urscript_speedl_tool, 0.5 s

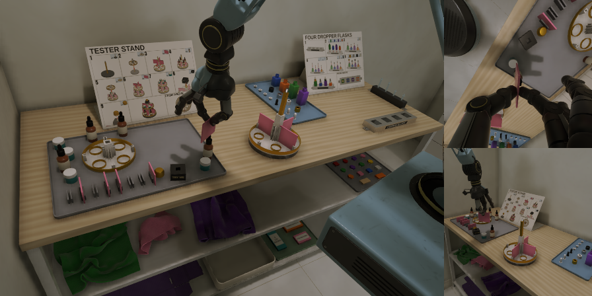R 13 481 792, -3 98 20, -87 -12 47, 0, tips 0 -13 176, 30 94 176, 0 9 178, -30 98 176. Camera 684, 6 60 80, 99 -10 0

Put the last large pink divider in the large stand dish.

speedl(in_tool([-0.223, -0.137, 0.015, 0.11, -0.06, 0.51]), a=5)
rq_move(255)
set_thumb([0.000, 0.000, 0.000])
set_index([0.000, 0.000, 0.000])
set_middle([0.000, 0.000, 0.000])
set_ring([0.000, 0.000, 0.000])
